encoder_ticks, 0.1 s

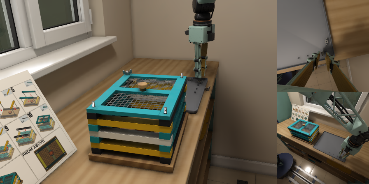R joints 40 67 58 0 55 -48, 818 -659 66, 0 0 -100, 13 -99 0, 27. Torso joints 252. Base. Camera 31 433 492, 71 -60 -37, -66 -75 -5
2502,2814,2706,2047,2670,1507,27,252,0,0,2048

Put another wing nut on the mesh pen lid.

2502,2817,2706,2047,2669,1508,26,252,0,0,2048
